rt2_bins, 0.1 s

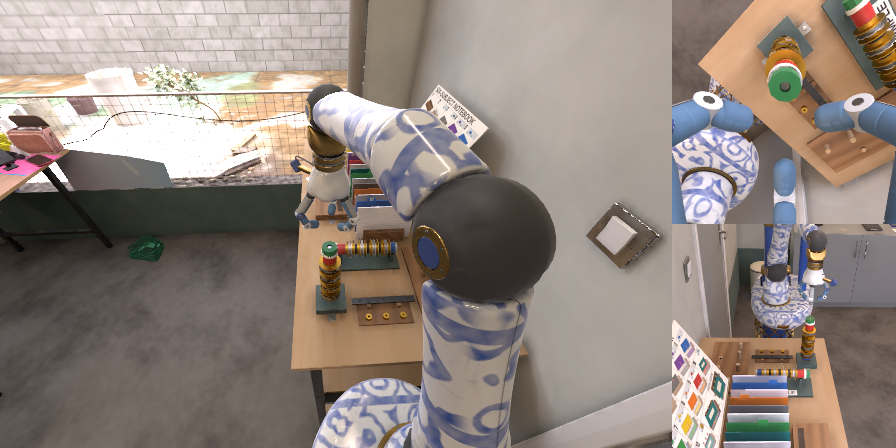R 472 138 324, 0 1 -100, 33 -95 -1, 48, tips 0 -32 132, 28 16 132, -27 16 132. Base. Camera 23 147 734, 73 -4 -68, -5 -100 0

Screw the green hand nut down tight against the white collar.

1 128 128 128 128 128 128 168 128 128 128 128 128 128 128 128 128 128 128 128
